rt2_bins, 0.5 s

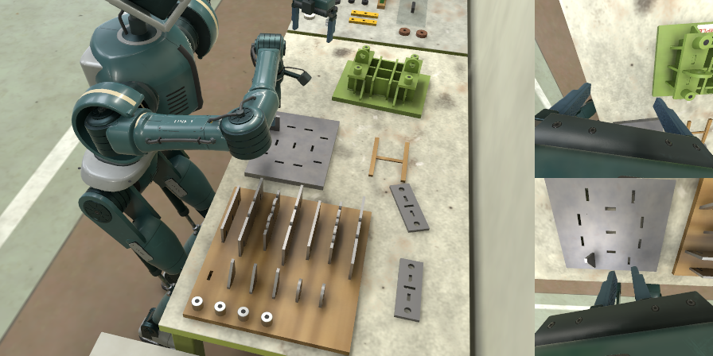R 326 60 982, 1 1 -100, 27 -96 -1, 26. L 360 440 1019, -1 1 -100, 93 -36 -1, 110. Base. Camera 589 -1012 1875, -17 68 -71, 97 25 0

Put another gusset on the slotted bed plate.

0 133 40 127 128 128 198 195 128 128 128 128 128 128 0 128 128 128
